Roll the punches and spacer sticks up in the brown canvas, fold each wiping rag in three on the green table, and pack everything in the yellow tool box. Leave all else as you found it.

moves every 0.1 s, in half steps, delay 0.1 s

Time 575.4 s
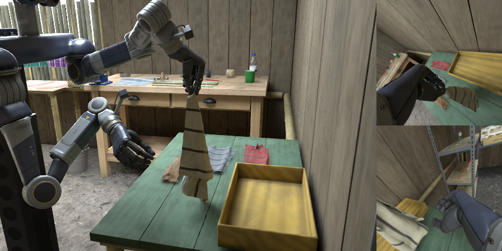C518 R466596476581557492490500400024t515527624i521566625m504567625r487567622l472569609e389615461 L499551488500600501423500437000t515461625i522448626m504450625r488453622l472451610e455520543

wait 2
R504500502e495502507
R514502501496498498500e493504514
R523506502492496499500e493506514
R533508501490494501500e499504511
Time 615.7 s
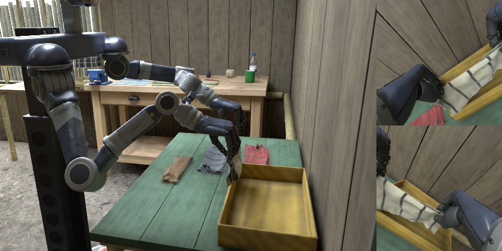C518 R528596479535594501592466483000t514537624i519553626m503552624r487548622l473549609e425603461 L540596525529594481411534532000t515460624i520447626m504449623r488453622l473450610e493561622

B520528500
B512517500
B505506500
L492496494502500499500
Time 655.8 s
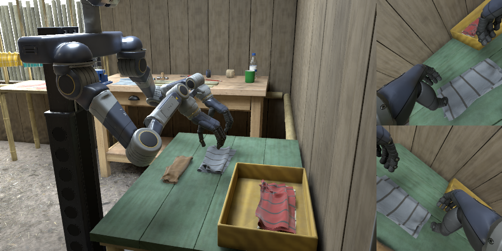C518 R517618552505600506598496481044t515517624i521577625m504576625r487577622l472578609e461593484 L529618599501600492408504538047t515484625i521422625m504422625r488421622l473420610e452594666

R479550534 L478548533
R481548530 L481548530
R483542523 L484542524
R486530517 L488530516
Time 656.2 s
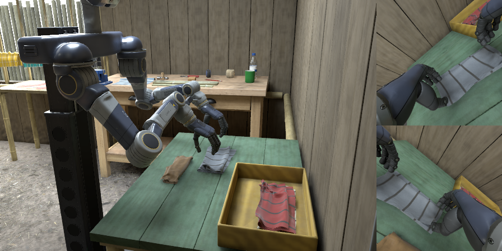C518 R512629561505600506598496481044t515517624i521577625m504576625r487577622l472578609e459598490 L525629608501600492408504538047t515484625i521422625m504422625r488421622l473420610e436598666

R492516509 L492516509
L495506504
L497500500
hold
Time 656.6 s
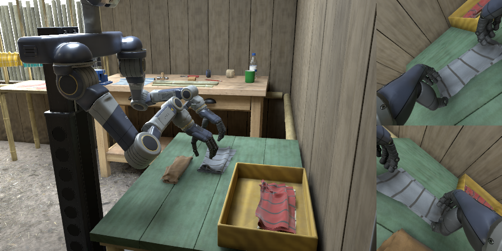C518 R511633563505600506598496481044t515517624i521577625m504576625r487577622l472578609e458599491 L523633610501600492408504538047t515484625i521422625m504422625r488421622l473420610e434598665

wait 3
R496500495 L497498497
R498500494
hold
L497498497
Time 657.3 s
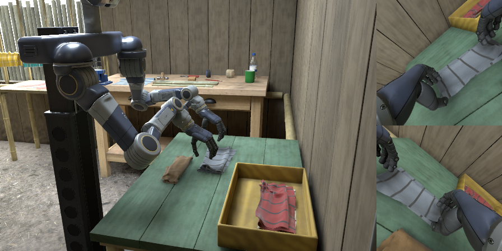C518 R511633563505600506598496481044t515517624i521577625m504576625r487577622l472578609e458599491 L523633610501600492408504538047t515484625i521422625m504422625r488421622l473420610e434598665

hold
Lt500502500i500499500m500498500r500498500l500498500
R497500500 L499500498
R497502500e503494497 L499504498
R499510498 L499512498
R500518497 L497518500
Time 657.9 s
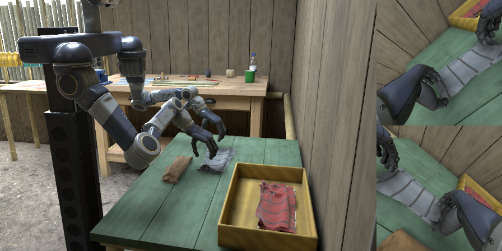C518 R511633563505600506598496482044t515517624i521577625m504576625r487577622l472578609e458598491 L523633609501600492408504538050t515486625i521421625m504420625r488420622l473418610e434598665

R499526498 L497526500
R499528498 L499528498e499502498
R499526498 L500526497e504496505
R499522498 L502522499e505492509
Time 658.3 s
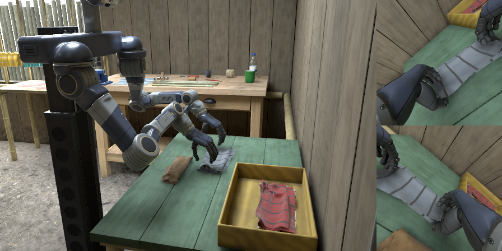C518 R511638563505600506598496482044t515517624i521577625m504576625r487577622l472578609e456600490 L523638609501600492408504538050t515486625i521421625m504420625r488420622l473418610e433599664

R499518498 L500518500e508490509
R497516497 L502514499e508490509
R499514498 L502510496
R497510500 L502510499
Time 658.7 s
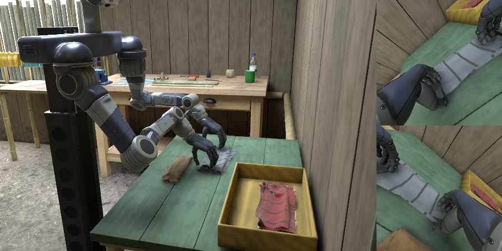C518 R511643563505600506598496481044t515517624i521577625m504576625r487577622l472578609e455601490 L524643609501600492408504538050t515486625i521421625m504420625r488420622l473418610e434597666

R497508500 L502508499
R499506498 L500506497
hold
R497506500
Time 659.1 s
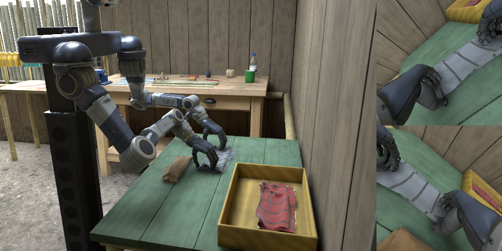C518 R511644563505600506598496481044t515517624i521577625m504576625r487577622l472578609e454601490 L525644609501600492408504538051t515487625i521421625m504421625r488420622l473418610e435597666

hold
Rm500500501 Lt500499500
Lm500498501
hold
Rt500504500i500496500m500496500r500495500l500495500 Lt500495500i500504500m500503501r500504500l500502500
Rt500505500m500495500l500494500 Li500505500m500504501r500505500l500503500
R499506498500500503500i500495500r500495500l500494500 L499506498500500503500i500505500m500504500r500505500
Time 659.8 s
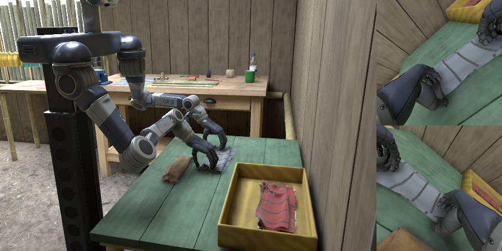C518 R511644563505600506598496481041t515518624i521574625m504574625r487573622l472574609e454601491 L525644609501600492408504538046t515485625i521424625m504422625r488423622l473420610e435597666

Rt500505500i500496500m500496500r500495500l500495500 L499506498t500495500i500505500m500505500r500505500l500503500
Rt500504500i500496500m500496500r500495500l500495500 L500506500t500495500i500505500m500505500r500505500l500503500
R499506498t500504500i500496500m500496501r500495500l500495500 L500506500i500505500r500505500
R502506499t500505500i500496500m500496501r500494500l500495500 L502506499t500495500i500505500m500504501r500505500l500503500
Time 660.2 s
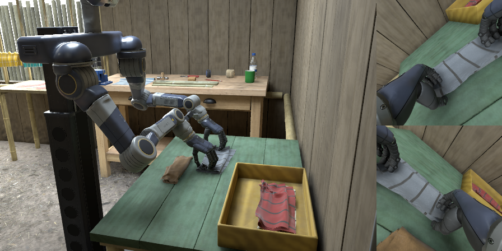C518 R512644563505600506598497481034t515521624i521570625m504571625r487568622l472569609e455601491 L526644609501600492408504538038t515481625i521429625m504426625r488428622l473423610e436597666

R503506497500500500500t500506500i500496500m500496501r500494500l500495500 L502506499500500500500t500495500i500505500m500504501r500505500l500503500
R502506499t500506500i500496500m500496500r500494500l500495500 L503506497t500494500i500505500m500504501r500505500l500503500
R502506499t500506499i500496500m500496500r500494500l500495500 Lt500494500i500505500m500504501r500505500l500504500
R502506499500500500500t500506499i500495500m500496500r500494500l500495500 L502506499t500494499i500505500m500504500r500505500
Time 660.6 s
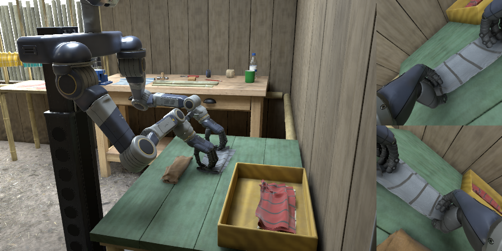C518 R513644562505600506598496482024t515526625i521564625m504565625r487560622l472562609e455601491 L527644608501600492408504538027t515476625i521436625m504431625r488435622l472427610e437597665

R502506499t500506500i500495500m500496501r500494500l500495500 L503506497t500494499i500505500m500505500r500505500l500504500
R500506497502500499500i500495500m500497501r500494500l500495500 L503506497500500500500t500495500i500505500m500504500r500505500l500505500
R500506497t500504500i500495500m500497501r500494500l501495500 Lt500496500i500505500m500503501r500505500l500505500
R499506498499500498500t500506500i500495500m500496501r500494499l501495500 L499506498500498500500t500496500i500505500m500503501r500505500l500506500
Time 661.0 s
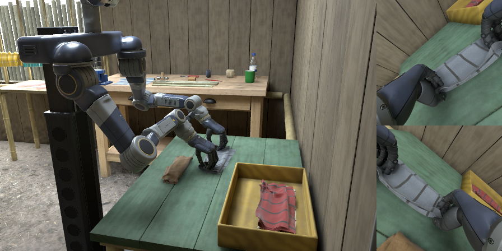C518 R514644562506600507598495482015t516530625i521559625m504561625r487554622l472556609e455601490 L528644608502600492408505538018t515471625i521441625m504436624r488440622l472432610e437598665

R502506499t499507500i500494500m500496501r500494499l500495500 L503506497t500494500i500506500m500504501r500505500l500506500
R502506499499500498500t499507499i500494499m500495500l500495500 L503506497500500500500i500506500m500504501r500505500l500506500
R502508499t499509499i500494500m500494500 L503506497499500498500t500493499i500506499m500504500r500505500l500506499
R502508499500500497500t500504499i500494500m500494500 L503508497499500498500t500491499i500507498m500505500r500505500l500507499
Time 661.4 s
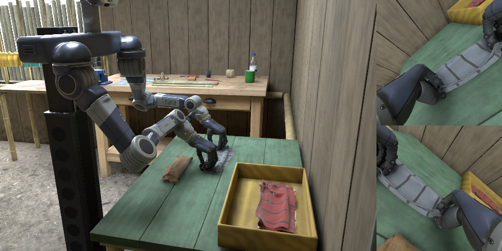C518 R514644562508600506598493482008t515533625i521553626m504557626r487548621l472550609e455601491 L528644607503600491408506538011t515470625i521447626m504440625r488446622l472439610e438598665

Ri500494499m500499500 L503508497t500491499m500505500r500506500l500506500
R500508497t501512497i499495498m500497498 L504508499499500498500m500505500l501505500
Rt501521494i499492497m500495498 L504508499t500496499m500505500l501505500
Rt502529490i498488495m501493497 Lm500505500l500505500
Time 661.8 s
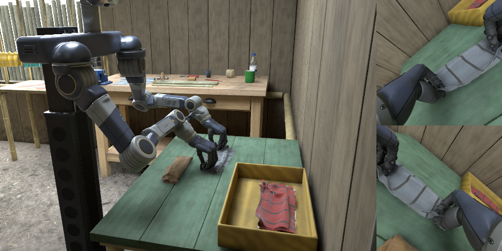C518 R515644562509599506598492482002t515535625i521551626m504554625r487547621l472549609e455601490 L529644607504599490408508538005t515468626i521451625m504445625r488453622l473447609e438599664

Rt502528489 Lm500505500l500504500
Ri498486494m501495497 L500508500t501490497i500501499m500501499
Ri499485494 Lt501480494i499505498m500502498
Lt503473490i499510496m500504497
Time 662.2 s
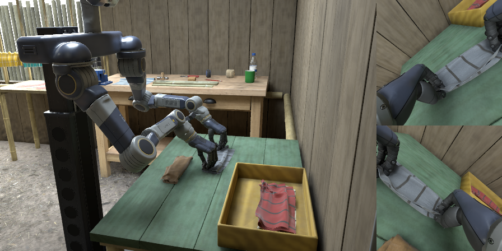C518 R515644562509599506598492482000t514538625i519552626m505553625r487547621l472549609e455601490 L530644607504599490408508538003t515467625i521451625m504448625r488453622l472451609e438599664

Lt503473490i499511496m500505498
Li499512495
hold
L498506501500500500500t503475490
hold
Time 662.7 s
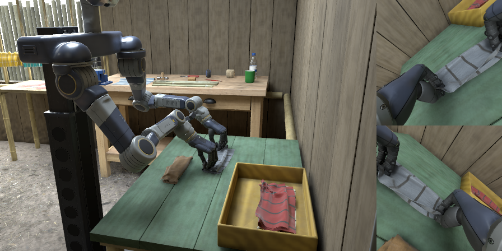C518 R515644562509599506598492482000t514538625i519551626m505553625r487547621l472549609e455601490 L530644607505599490408508538000t515463625i522449626m504448624r488453622l472451609e438599664

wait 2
L498504501
R500500497 L498500501
R500496497499502498500 L500494500500498500500m501505498
R500490497 L500488500i498514494
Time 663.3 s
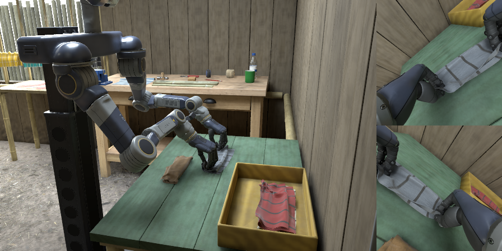C518 R515644562509599506598492481000t514539625i519551626m505553624r487547621l472549609e455601491 L530644607505599490408508538000t515462624i522449626m504448625r488453622l472451609e438599664

R500484497499500498500m500495498e510492496 L500482500500500497500
R502480496500500497500e512490495 L499480498
R502480496500500497500 L499480498500500497500
R503478497500500497500 L500480497497500497500
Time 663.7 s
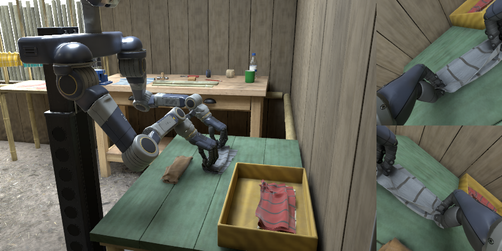C518 R516641562511599505598490481000t514539625i519551626m504552625r487547621l472549609e456600490 L530641607506599490408509538000t515462624i522449626m505448625r488453622l472451609e438599665

R504478499499500496500 L503478497497500497500
R504478499498500494500 L503476497499500496500
R505476496498500494500 L503476497498500494500
R506478495500500494500 L504478499498498494500
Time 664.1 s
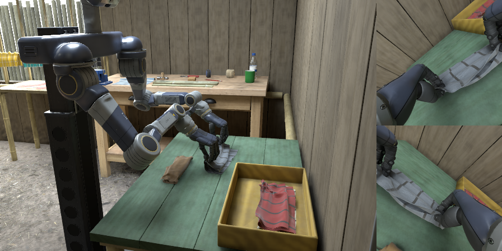C518 R517636561514599504597487481000t514539625i519551626m504552625r487547621l472549609e458599490 L531636606509599489408512538000t515462624i522449626m505448625r488453622l472451609e438598665

R505482496500500494500 L503480497499500496500
R503488497 L502488496500500497500
L500494497
R499498498
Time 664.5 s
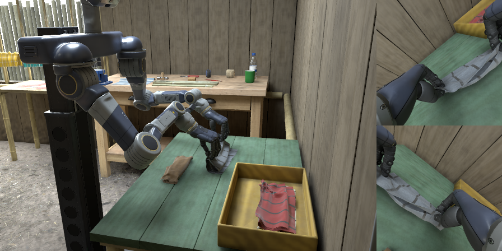C518 R519633561517598504597484481000t514539625i519551626m504552625r487547621l472549609e458598490 L533633606512599488408515537000t515462624i522449626m505448625r488453622l472451609e438598665

hold
hold
R499498498 L497498500499500498500
R499496498 L500494500
R502486496500500497500 L502486496500500497500
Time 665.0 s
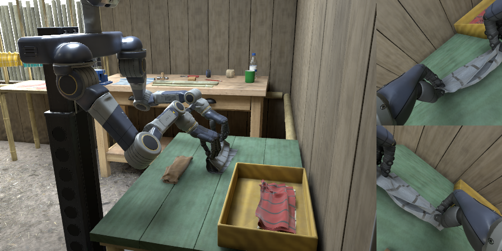C518 R519632561517599504597484481000t514539625i519551626m504552625r487547621l472549609e459598490 L533632606512598487408516537000t515462624i522449626m505448625r488453622l472451609e438598665

R505476496499500496500 L503478495499500496500
R508470493498500494500 L506470495498500494500
R509464492499500493500e512484495 L508464493498498494500
R511462491499500493500e512482492 L509460492498498494500
